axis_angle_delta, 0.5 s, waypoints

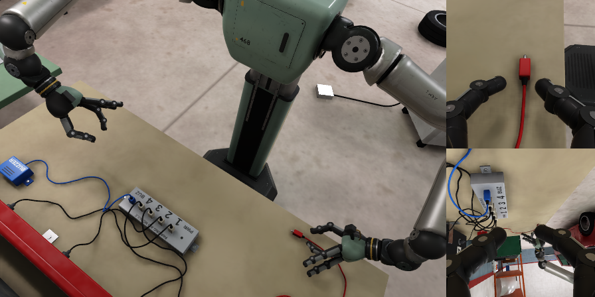R 567 -267 195, -11 69 -71, -99 -10 5, 29, tips 0 -24 145, 23 102 129, 0 22 146, -23 103 129. L 401 418 41, 13 -81 -57, -99 -9 -10, 29, tips 0 24 145, 23 -101 131, 0 -23 146, -23 -103 129. Base. Camera 826 246 853, -54 -23 -81, -54 83 12

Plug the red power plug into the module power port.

right position: 0.0 0.0 0.0; gripper: 2.9; thumb: 0.0 0.0 0.0; index: 0.0 0.0 0.0; middle: 0.0 0.0 0.0; ring: 0.0 0.0 0.0
left position: 0.1 -2.7 -2.0; gripper: 2.9; thumb: 0.0 0.0 0.0; index: 0.0 -0.3 -0.3; middle: 0.0 0.0 0.0; ring: 0.0 0.0 0.0
base: 0.0 0.0 0.0
